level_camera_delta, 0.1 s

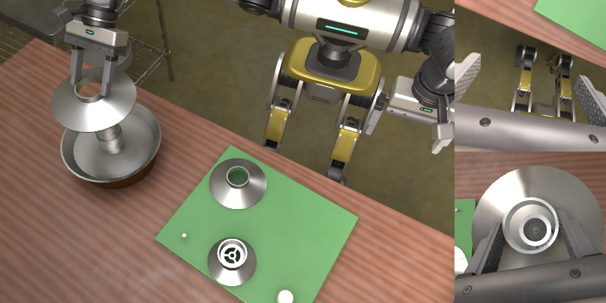R -279 617 560, -24 79 -57, -92 0 38, 61. L 325 607 423, 0 100 0, -94 0 35, 110. Base. Camera 1745, 0 84 54, 100 0 0

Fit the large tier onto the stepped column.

R499515500500500500491 L500500500 B500500500
